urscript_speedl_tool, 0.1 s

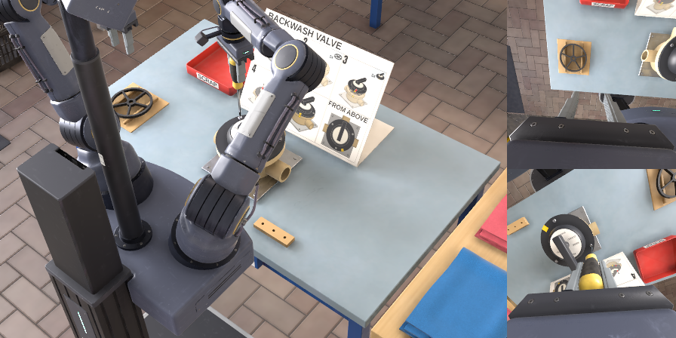R -107 1280 1539, 0 100 1, -50 0 87, 29. L -408 1232 1617, 0 100 0, 76 0 -65, 46. Base. Camera 1540, -4 73 68, 100 5 0

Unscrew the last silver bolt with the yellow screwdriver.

speedl(in_tool([0.000, 0.000, 0.000, 0.00, -0.02, 2.23]), a=5) # right
rq_move(255) # right
speedl(in_tool([0.000, 0.000, 0.000, 0.00, 0.00, 0.00]), a=5) # left
rq_move(147) # left
set_base([0.000, 0.000, 0.00])
